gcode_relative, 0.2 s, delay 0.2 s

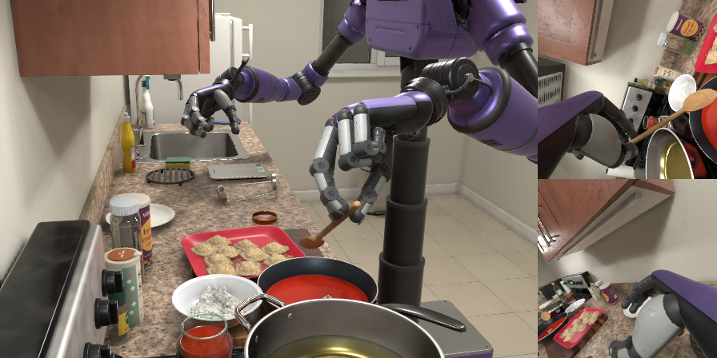R 709 25 226, -21 84 -49, 95 30 11, 84, tips 27 23 218, 41 132 220, 11 136 219, -17 70 116, -37 69 104. L 565 938 292, 30 60 -74, -95 11 -30, 6, tips 26 -66 218, 42 -98 220, 11 -99 219, -17 -75 97, -39 -74 89. Camera 857 1773 631, -17 -93 -31, -98 18 1

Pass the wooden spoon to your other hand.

T1 G91 G1 X6.8 Y1.1 Z-0.2 A-4.4 B-0.1 C-1.6 S50.6
T1 M100 (thumb) 0.0 6.1 0.0
T1 M100 (index) 0.0 -7.9 0.0
T1 M100 (middle) 0.0 -8.0 0.0
T2 G91 G1 X17.1 Y-43.5 Z-7.0 A-2.3 B0.0 C-0.1 S0.0
